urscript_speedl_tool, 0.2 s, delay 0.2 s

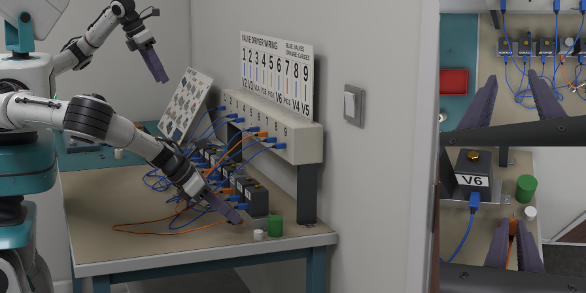R 28 577 1561, 70 70 14, 19 0 -98, 13. L -194 301 2119, 42 90 12, 40 -7 -91, 50. Base. Camera 626, 0 24 97, 100 2 0

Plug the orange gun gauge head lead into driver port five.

speedl(in_tool([0.113, -0.020, -0.202, 0.03, 0.01, -0.02]), a=5) # right
rq_move(255) # right
speedl(in_tool([0.000, 0.000, 0.000, 0.00, 0.00, 0.00]), a=5) # left
rq_move(156) # left
set_base([0.000, 0.000, 0.00])
